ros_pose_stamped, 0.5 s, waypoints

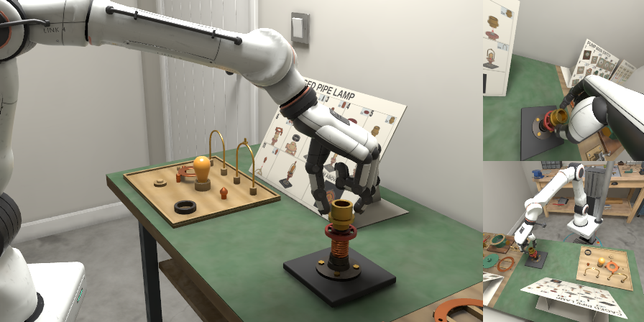R 699 -1 152, 0 0 -100, 98 -18 0, 23, tips 16 36 177, 26 98 178, 9 63 99, -14 59 89, -30 58 80. Camera 477 -853 554, 5 94 -35, 100 -6 -1
pose: {position: {x: 0.6995, y: -0.0010, z: 0.1524}, orientation: {x: -0.768, y: -0.641, z: -0.002, w: 0.002}}
gripper: {position: 0.0231}
thumb: {thumb_x: 0.0162, thumb_y: 0.0362, thumb_z: 0.1774}
index: {index_x: 0.0260, index_y: 0.0976, index_z: 0.1781}
middle: {middle_x: 0.0092, middle_y: 0.0635, middle_z: 0.0985}
ring: {ring_x: -0.0141, ring_y: 0.0589, ring_z: 0.0885}
little: {little_x: -0.0305, little_y: 0.0575, little_z: 0.0800}

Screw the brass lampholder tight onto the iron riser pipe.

pose: {position: {x: 0.6996, y: -0.0015, z: 0.1533}, orientation: {x: -0.768, y: -0.641, z: -0.001, w: 0.002}}
gripper: {position: 0.0000}
thumb: {thumb_x: 0.0053, thumb_y: 0.0575, thumb_z: 0.1762}
index: {index_x: 0.0380, index_y: 0.0769, index_z: 0.1752}
middle: {middle_x: 0.0092, middle_y: 0.0635, middle_z: 0.0980}
ring: {ring_x: -0.0142, ring_y: 0.0589, ring_z: 0.0882}
little: {little_x: -0.0303, little_y: 0.0576, little_z: 0.0795}
